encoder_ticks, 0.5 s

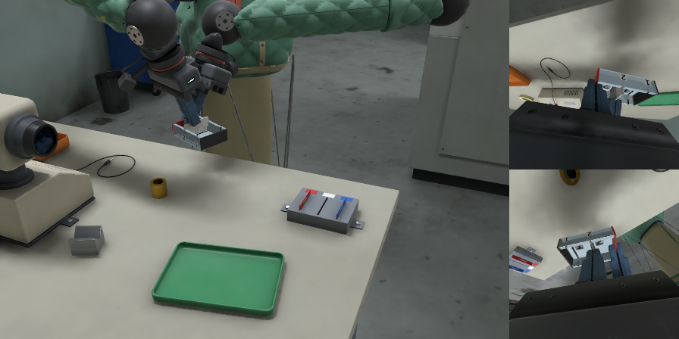R joints -60 136 52 104 127 -65 -79, 744 -204 132, -18 27 -94, -85 -53 1, 0. L joints 90 18 -92 108 -108 63 -144, 701 -212 113, 26 -42 -87, 85 53 0, 2. Torso joints 616. Camera 1635 -231 503, -86 15 -49, 17 98 -1
1361,3596,2639,3232,3493,1306,1144,0,3078,2257,1000,3277,823,2763,408,2,616

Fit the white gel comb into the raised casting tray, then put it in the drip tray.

1372,3595,2643,3231,3501,1294,1146,0,3078,2257,999,3277,822,2763,408,0,616
